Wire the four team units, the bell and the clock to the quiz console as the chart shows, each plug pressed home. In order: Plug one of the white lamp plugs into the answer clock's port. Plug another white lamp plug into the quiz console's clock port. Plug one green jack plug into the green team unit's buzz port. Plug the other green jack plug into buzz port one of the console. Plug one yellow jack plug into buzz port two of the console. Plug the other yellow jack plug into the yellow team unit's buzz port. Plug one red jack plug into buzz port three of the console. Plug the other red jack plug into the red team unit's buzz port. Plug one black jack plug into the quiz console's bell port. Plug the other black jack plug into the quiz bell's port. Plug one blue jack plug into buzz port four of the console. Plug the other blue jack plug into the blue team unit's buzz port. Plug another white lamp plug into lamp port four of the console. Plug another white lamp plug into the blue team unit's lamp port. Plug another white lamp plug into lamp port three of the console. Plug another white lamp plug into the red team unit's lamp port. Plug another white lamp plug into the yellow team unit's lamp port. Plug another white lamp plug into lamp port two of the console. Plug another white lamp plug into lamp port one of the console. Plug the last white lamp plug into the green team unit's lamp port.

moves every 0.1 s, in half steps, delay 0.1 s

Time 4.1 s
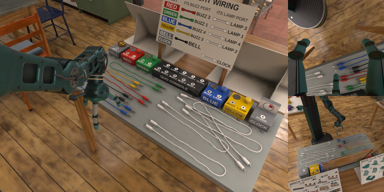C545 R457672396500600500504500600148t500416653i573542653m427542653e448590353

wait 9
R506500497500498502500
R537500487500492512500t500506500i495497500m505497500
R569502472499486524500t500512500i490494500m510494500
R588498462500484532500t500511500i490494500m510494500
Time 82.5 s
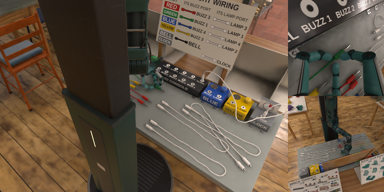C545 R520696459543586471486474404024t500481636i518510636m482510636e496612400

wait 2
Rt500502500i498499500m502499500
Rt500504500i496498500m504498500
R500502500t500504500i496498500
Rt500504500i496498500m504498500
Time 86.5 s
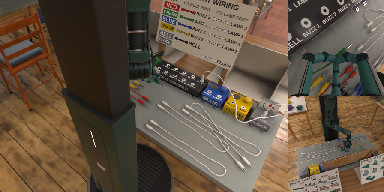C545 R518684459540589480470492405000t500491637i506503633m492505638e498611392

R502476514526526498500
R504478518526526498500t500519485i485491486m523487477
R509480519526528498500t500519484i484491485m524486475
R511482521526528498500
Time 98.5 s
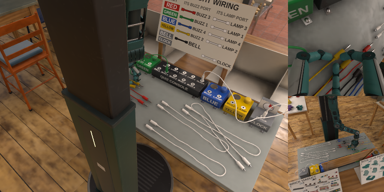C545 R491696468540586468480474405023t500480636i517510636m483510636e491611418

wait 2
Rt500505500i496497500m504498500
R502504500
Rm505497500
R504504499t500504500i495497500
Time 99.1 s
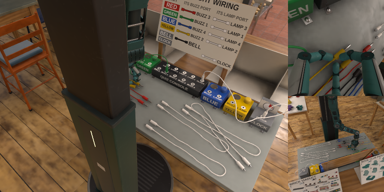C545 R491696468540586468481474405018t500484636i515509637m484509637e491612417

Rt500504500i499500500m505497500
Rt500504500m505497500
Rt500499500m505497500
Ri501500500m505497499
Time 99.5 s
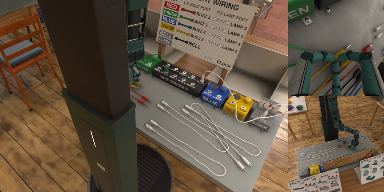C545 R491696469540586468480474405011t500488637i513508636m488507637e491612418

Rm505497499
Rt500504498i495497498m505497496
Ri495497497
hold
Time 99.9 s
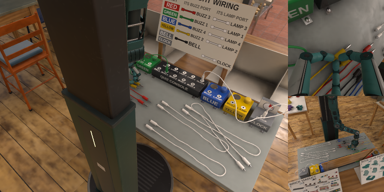C545 R491696469540586468480474405009t500487636i514508636m492505637e491612418

Rt500504498
Ri497498499m505497496
Rt500505497
Ri497498499m506496495
Rt500506496i496498498m507496494
hold
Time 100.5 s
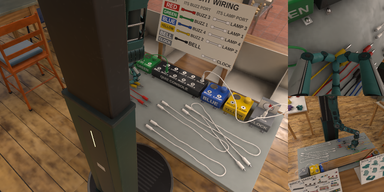C545 R491696469540586468480474405005t500488637i510505633m491505636e491612418

Rt500507495i495497498m509495493
hold
Rt500507495i496498498m510494492
hold
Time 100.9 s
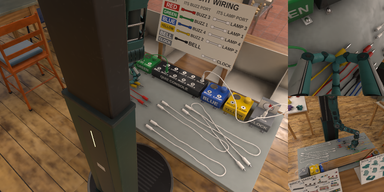C545 R491696469540586468480474405002t500489636i506504632m491505636e491612418

R502498500t500508494i495497497m512493491
R502494500
R502484498t500509494i494497497m513492490
R502472498t500510493i493496496m514492489
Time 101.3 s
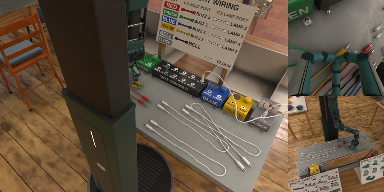C545 R491694468540586468480474405001t500490636i506503632m492505637e491612417

R500470500t500511493i493496495m515492488
Rt500512492i492495494m516491487
R500496500t500512491i491495493m516491486
R500500500t500513490i490494492m517490485
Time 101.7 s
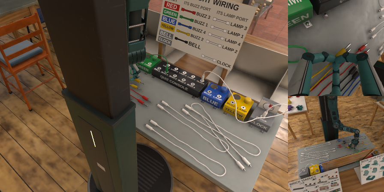C545 R491690468541586469480475405001t500490637i506503632m492505637e492612415

hold
Rt500514489i489494491m519489483
hold
R506494499506506499500
R514482502514518496500
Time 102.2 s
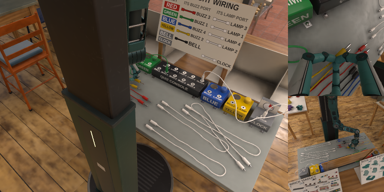C545 R491690468541586469480475405000t500490637i505503633m492505637e492612415

R524474501522528495500
R529472502525530494500
R530474500525530494500
R531476502523530495500
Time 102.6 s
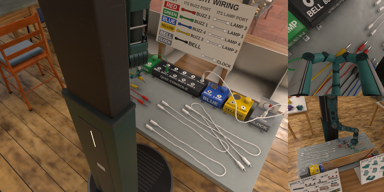C545 R496685469538589475462490408000t500490637i505503633m492505637e494612411

R535476501523530495500
R537478503525530494500
R537480503525528494500
R537480503523528495500
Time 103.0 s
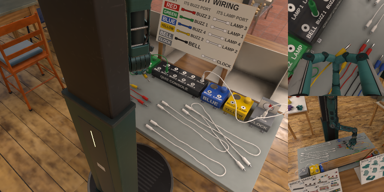C545 R504680470536592484441509420000t500490637i505503633m492505637e497612405

R536480501523530495500
R536480501526530496500
R533480502526528496500t500515489i488493490m520489482
R533480502526528496500t500514489i489494491m519489483
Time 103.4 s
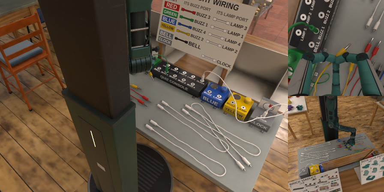C545 R511676470535593492427522435000t500490637i505503633m492505637e497612403

R533480502526528496500
R533478502526530496500i488493490
R534478499526530496500
R534476499526528496500
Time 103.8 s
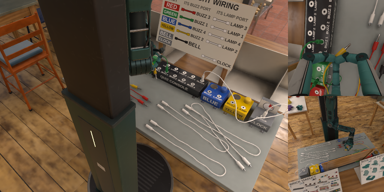C545 R517672471536593502416534457000t500490637i505503633m492505638e498612400

R536476497526528496500
R538474497528528496500
R542476494528528496500
R544476494526528496500
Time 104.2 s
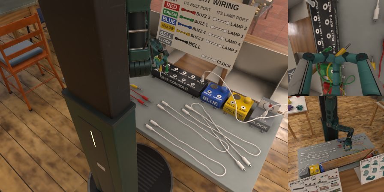C545 R525667471540591513411541482000t500490637i505503633m492505638e498612396

R544476494526528496500
R544476496526528496500
R542478498528528498500
R541478502528528498500
